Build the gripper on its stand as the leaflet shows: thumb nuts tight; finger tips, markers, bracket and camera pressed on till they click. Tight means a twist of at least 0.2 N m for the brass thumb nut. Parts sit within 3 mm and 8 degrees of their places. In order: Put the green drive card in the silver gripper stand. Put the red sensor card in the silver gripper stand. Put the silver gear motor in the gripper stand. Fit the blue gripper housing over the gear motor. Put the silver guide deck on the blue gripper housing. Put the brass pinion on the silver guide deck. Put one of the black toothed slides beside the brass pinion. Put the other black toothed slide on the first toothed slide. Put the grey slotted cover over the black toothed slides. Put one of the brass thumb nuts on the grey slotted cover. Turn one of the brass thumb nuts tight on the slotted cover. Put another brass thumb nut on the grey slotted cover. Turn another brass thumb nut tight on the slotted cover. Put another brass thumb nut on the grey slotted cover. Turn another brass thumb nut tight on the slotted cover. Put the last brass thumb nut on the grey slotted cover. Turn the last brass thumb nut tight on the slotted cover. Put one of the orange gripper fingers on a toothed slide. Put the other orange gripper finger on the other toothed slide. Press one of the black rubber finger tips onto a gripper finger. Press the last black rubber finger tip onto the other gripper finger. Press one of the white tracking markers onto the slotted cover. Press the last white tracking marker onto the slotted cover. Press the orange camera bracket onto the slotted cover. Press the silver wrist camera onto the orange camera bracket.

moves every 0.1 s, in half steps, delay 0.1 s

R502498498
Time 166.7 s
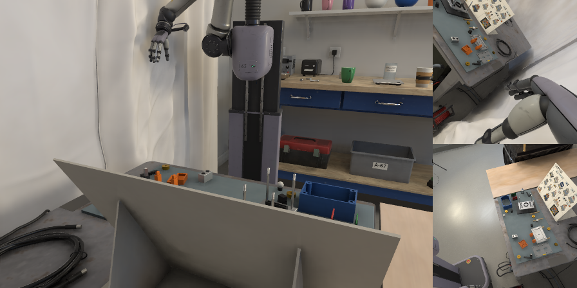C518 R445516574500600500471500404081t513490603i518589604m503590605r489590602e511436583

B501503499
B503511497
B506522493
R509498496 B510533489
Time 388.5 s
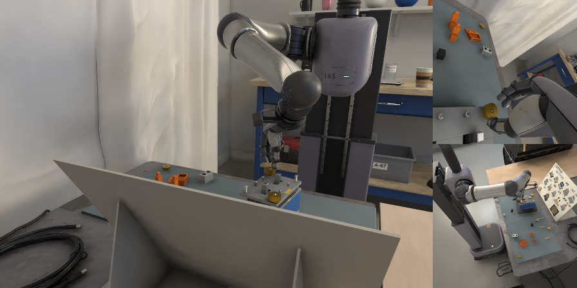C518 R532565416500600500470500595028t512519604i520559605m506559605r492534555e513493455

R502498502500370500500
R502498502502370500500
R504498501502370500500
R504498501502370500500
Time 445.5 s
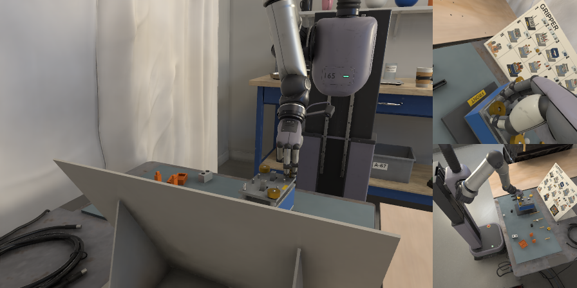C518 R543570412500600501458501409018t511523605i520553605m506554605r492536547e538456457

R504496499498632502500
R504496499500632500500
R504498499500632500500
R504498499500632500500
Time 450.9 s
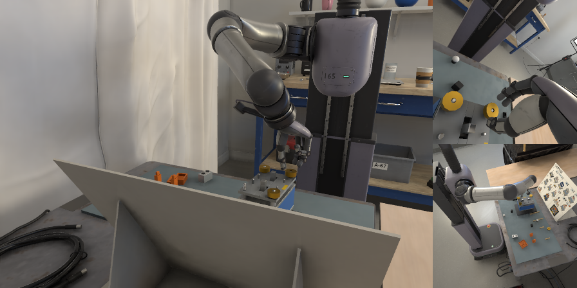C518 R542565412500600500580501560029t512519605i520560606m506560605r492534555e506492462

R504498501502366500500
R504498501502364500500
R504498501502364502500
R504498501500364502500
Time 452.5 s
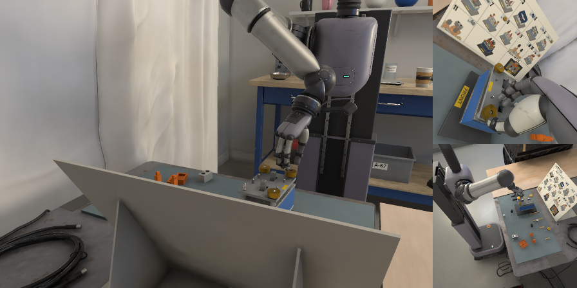C518 R543565412500600500429500429029t512519605i520560606m506560605r492534555e514473461

R502498502500366500500
R500498502500366500500
R500498500500366500500
R498498498500366500500
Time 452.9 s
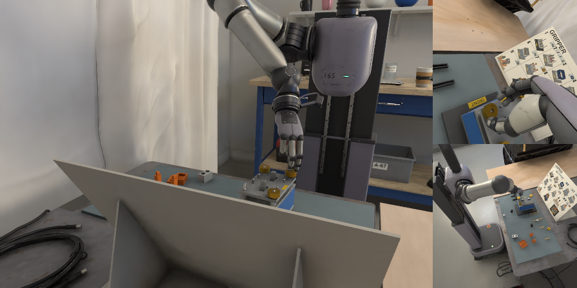C518 R543565413499600500504501400029t512519605i520560606m506560605r492534555e505470475

R499498496500366500500
R498496498500366500500
R498498500502366498500e547500442
R500498502502366498500
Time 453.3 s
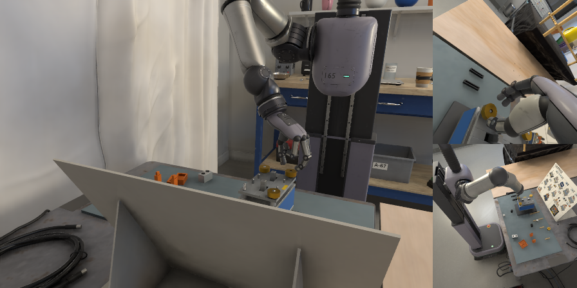C518 R543565412499600499576500434029t512519605i520560606m506560605r492534555e511463472

R500500500502366500500
R502498500502368500500e543542431
R502498500504368501500
R504498501504366501500
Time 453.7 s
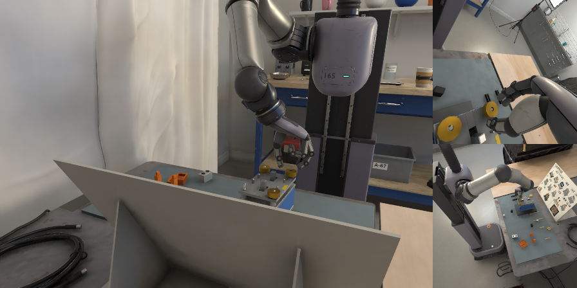C518 R542565412499600499599501510029t512519605i520560606m506560605r492534555e518468461

R506500501502366500500
R504508501502366500500
R504518501502370500500
R504524501502390500500
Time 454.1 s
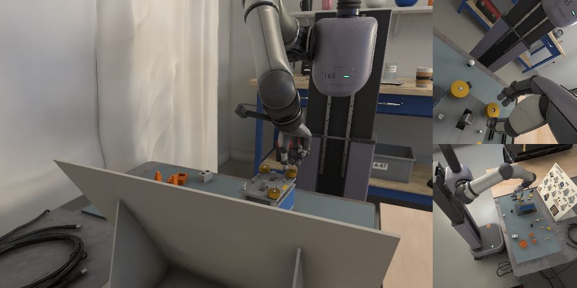C518 R542566412500600500560501580029t512519605i520560606m506560605r492534555e527476450

R504524501502416500500
R502516500500450500500
R502508500500476500500
hold
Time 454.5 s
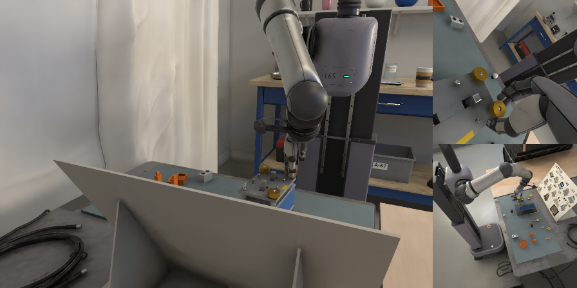C518 R543569412500600500517500599029t512519605i520560606m506560605r492534555e535480445

hold
hold
R502498502t500505500i500494500m500496500
Rt500506500i500493500m500495500
Rt500506500i500493500m500495500
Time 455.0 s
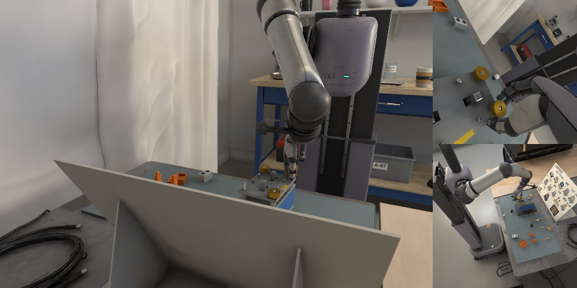C518 R543570412500600500515500599025t512520605i520558606m506558605r492534555e535480445

Rt500505500i500498500m500500499
Rt500502499i500496499m500498499
Rt501508497i499494498m499495498
Rt501514495i499490497m499491497r500500498
Rt502517495i498489497m499490497
R502498500500504500500r500500498
R502498500500522502500t502516495r500500498
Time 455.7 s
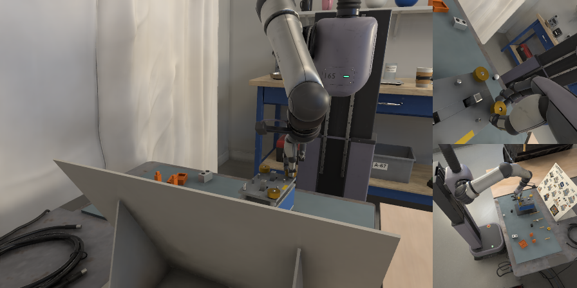C518 R543570412500600500515500599018t512525604i521554606m505556605r492534554e535480445

R502498500500548502500r500500498
R502500500500584500500r500500498
R502500500498610500500
R502498500498626500500t501516495r500500498
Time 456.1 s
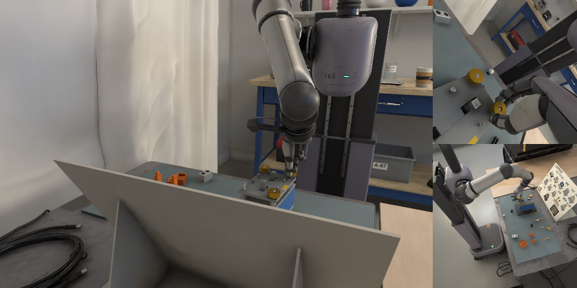C518 R543570412499600500540500592017t513525604i520554606m505556605r492534551e532480446

R502498500498632500500
R500498500500634500500
R500498498500636500500r500501498
R500498498500636500500e452456564
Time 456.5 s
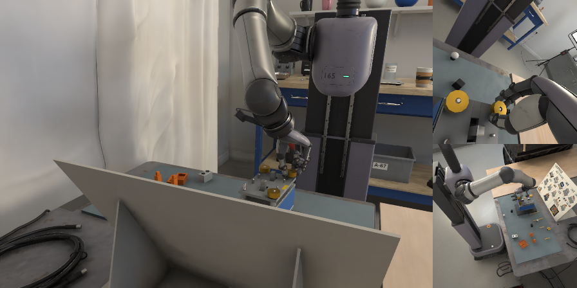C518 R543570413499600500593501537017t513525604i520554606m505556605r492534550e520476455

R500498498498636500500
R500500498498634500500
R500500498498634500500r500501499
R500498498500634502500
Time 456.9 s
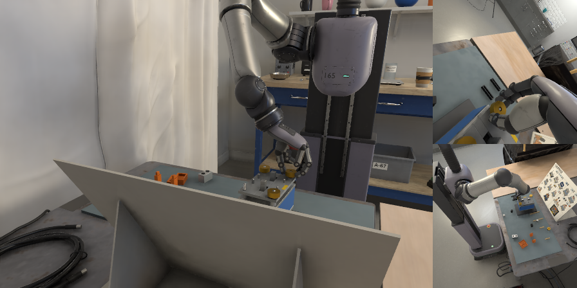C518 R543570413500600500590500457017t513525604i520554606m505556605r492535548e512469466

R500500500500634502500
R500500500500634502500e450550537
R498500500500634502500
R498500500500634502500
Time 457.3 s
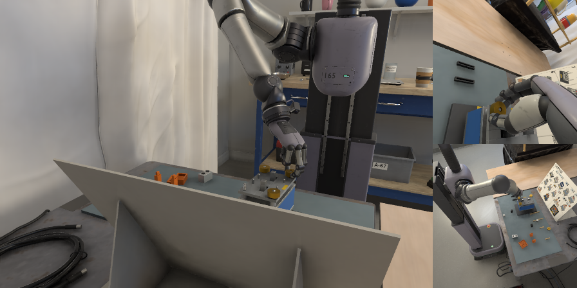C518 R543570413500600500530500405017t513524605i520553606m505555605r492536547e504471474

R498500500500634502500t500517494
R498500500500634502500e539534428
R498500500500634502500
R498498502499634504500
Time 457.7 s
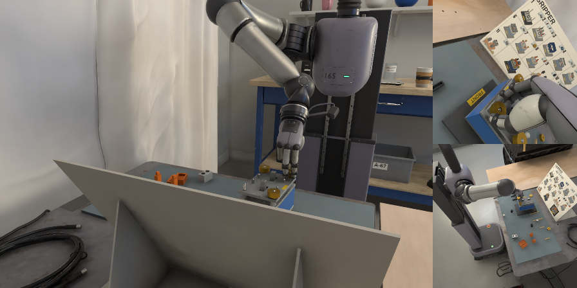C518 R543570412501600501451501413017t513524604i520553606m505555605r492536547e506479467

R500498502499634504500
R500498502499634504500e549546443
R500500502500634502500
R500500502500634502500
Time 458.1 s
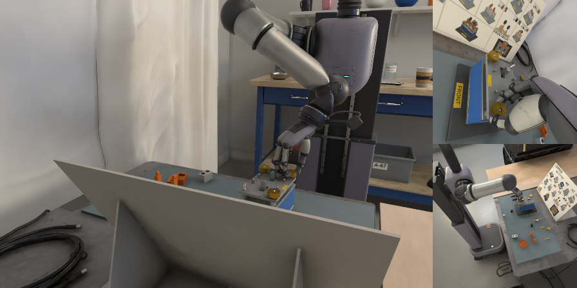C518 R543570412500600500403500476017t512524604i520553606m505555605r492536547e515485455

R502500502500634502500
R502498502500634500500e530526475
R502498502500634500500
R502498502498634500500
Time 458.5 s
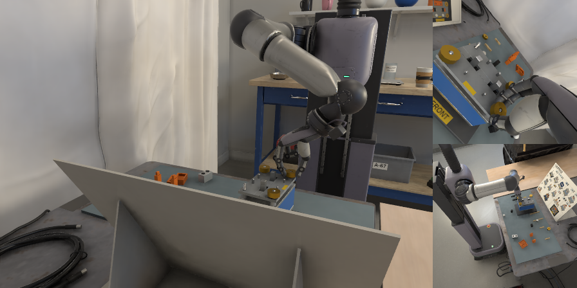C518 R543570412500600500417500555017t512524604i520552606m505555605r492536547e521493449

R502498502498634500500
R502500502500634500500
R502498500500634500500
R502498500500634500500
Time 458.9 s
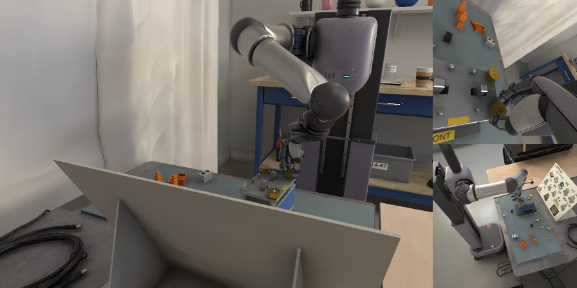C518 R543570412500600500484500599017t511524604i520552606m505555605r492536547e520497450

R502500500500634502500
R502500500500634500500e433512558
R502500500500634500500
R502498498500634500500
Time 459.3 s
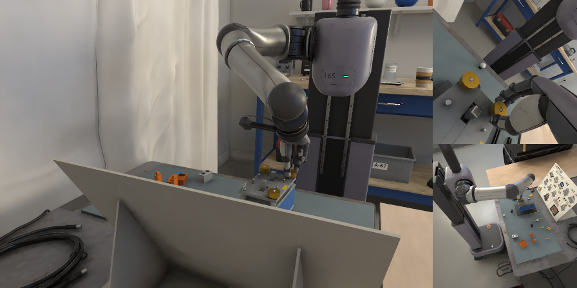C518 R543570412499600500561500579017t511525604i520553606m505556605r492536547e511500457

R500498498500634502500
R500500498498636502500
R500500498498632502500
R500498498496612499500
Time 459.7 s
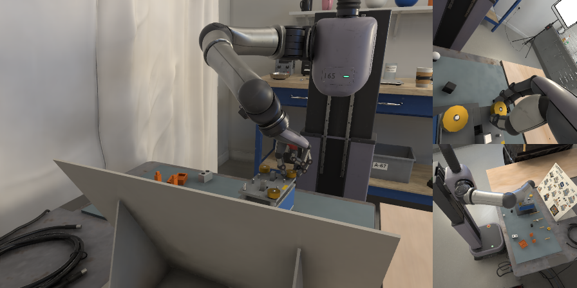C518 R543570413499600501599501510017t512525604i520553606m505556605r492536547e499498471

R500498498496586497500t501512497i499493498m500493498
R500498498498552498500t500504499i499497499m500498499
R498498498498524500500t500499500i500501500m500501500
Rt500498500i500502500m500502500
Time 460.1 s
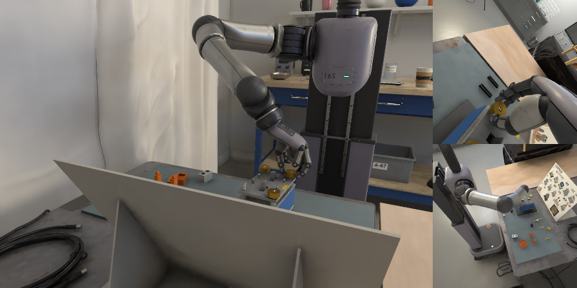C518 R543570413501600501589500454018t512524604i520553606m505556606r492536547e494493481

Rt500497500i500503500m500503500
R500500500t500496500i499503500m500504500
Rt500497500i499503500e497508504
Rm500501500
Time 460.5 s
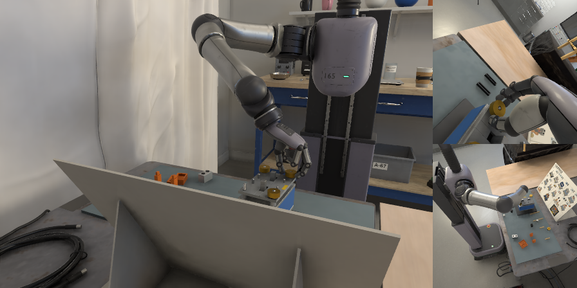C518 R543570412500600500587500451025t512522604i521558606m505560606r492536547e494492481

Ri500501499m500499500
hold
Ri500499500
hold
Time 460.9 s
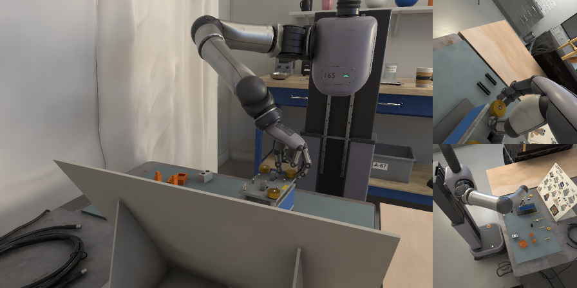C518 R542570412500600500588500452028t512520604i520559606m505560606r492536547e494493482

hold
R502490500500478500500
R502480498502450502500
R502474498502416502500
R502472498502390500500
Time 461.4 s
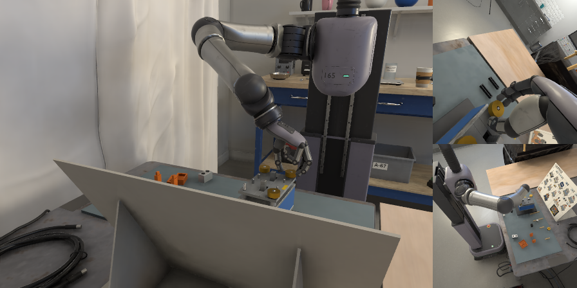C518 R542568413499600500595501468027t512520604i520559606m505560606r492536547e494494481

R504480499500372498500i500502500r500499502
R504488499500366498500i500502499r500499504
R504494499500364498500t501499500i500501499r500499504
R504496499502366500500r500499505
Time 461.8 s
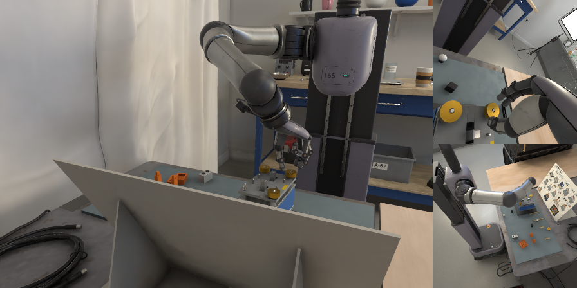C518 R542565412500600499591501542028t512520604i520560606m505560606r492535550e501498468

R504498499502366500500r500499504
R504500501502366502500r500499504
R504500501502364502500
R504498501500364502500e555468460
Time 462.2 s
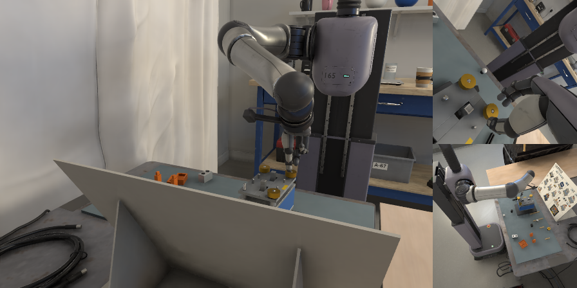C518 R543565412500600500532500595029t512519604i520560605m505560606r492534555e513498455

R504498501500364502500
R502498500502366502500
R502498500502366502500
R502498500502366500500
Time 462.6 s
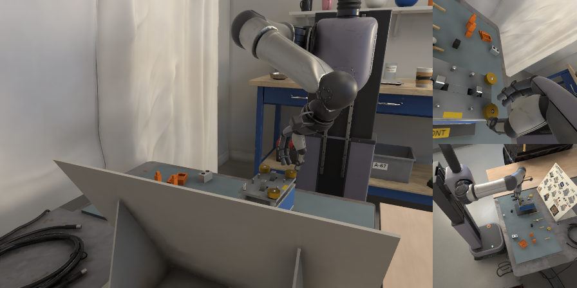C518 R543565412500600500452500588029t512519604i520560605m505560606r492534555e521493449

R502498502500366500500
R502498502500366500500
R501498504500366500500
R504498503502366500500
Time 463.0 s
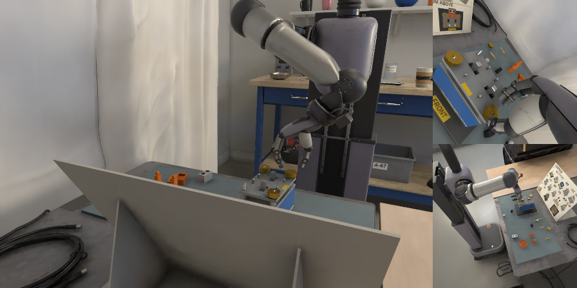C518 R543565412500600500403500524029t512519604i520560605m505560606r492534555e520486451

R504498503502366500500
R502498502502366500500
R502498502500366500500
R502498502500366500500e436478581
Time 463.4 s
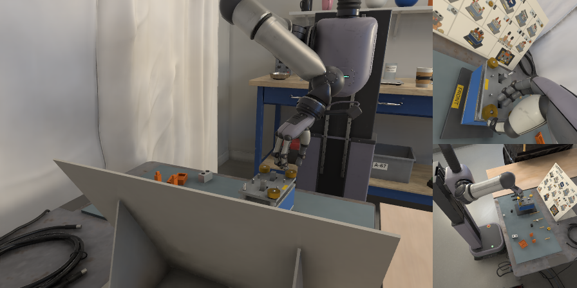C518 R543565412500600501416500445029t513519604i520560605m505560606r492534555e514478459

R502498502500366500500
R502498502500366500500
R500498500500366500500
R500498500500366498500
